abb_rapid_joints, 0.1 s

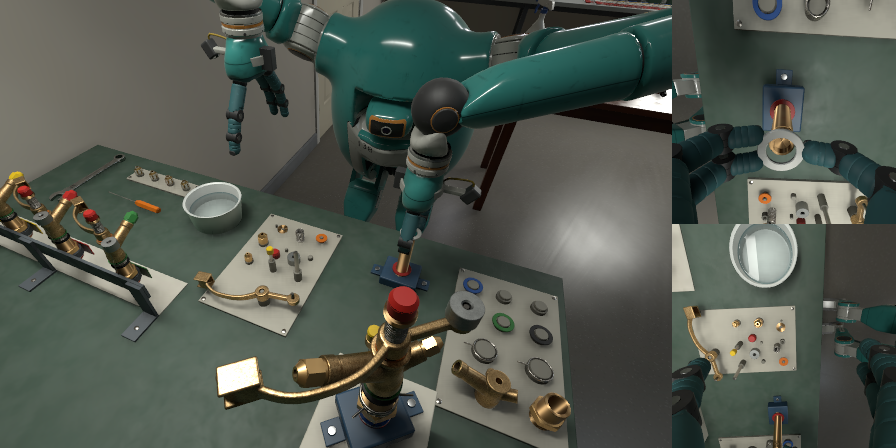R joints 147 73 -98 113 -57 88 64, 418 -163 248, -1 0 -100, -100 -1 1, 126, tips 0 -75 146, 12 74 147, -12 74 147. L joints 131 66 -101 115 -72 73 71, 447 138 115, 0 0 -100, 100 0 0, 28, tips 0 22 129, 12 -23 130, -12 -23 130. Torso joints 411. Base. Camera 881 174 537, -67 -27 -69, -39 92 2
T_ROB_R: MoveAbsJ [146.8,73.3,-98.2,112.7,-56.7,87.6,64.4], vmax, fine, tool0;
T_ROB_R: g_MoveTo 126.1;
T_ROB_R: Set_thumb [0.0,-74.9,145.6];
T_ROB_R: Set_index [11.5,73.6,146.7];
T_ROB_R: Set_middle [-11.5,73.6,146.7];
T_ROB_L: MoveAbsJ [131.1,65.7,-100.7,114.7,-71.9,73.0,70.8], vmax, fine, tool0;
T_ROB_L: g_MoveTo 28.0;
T_ROB_L: Set_thumb [0.0,22.1,128.9];
T_ROB_L: Set_index [11.5,-23.0,129.8];
T_ROB_L: Set_middle [-11.5,-22.9,130.0];
Set_torso [411.4];
Set_base [0.0,0.0,0.0];

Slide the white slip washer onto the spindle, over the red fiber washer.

T_ROB_L: MoveAbsJ [130.9,65.6,-100.8,114.8,-72.1,72.8,71.0], vmax, fine, tool0;
T_ROB_L: g_MoveTo 13.1;
T_ROB_L: Set_thumb [0.0,19.0,127.6];
T_ROB_L: Set_index [11.5,-19.6,128.8];
T_ROB_L: Set_middle [-11.5,-20.0,129.1];
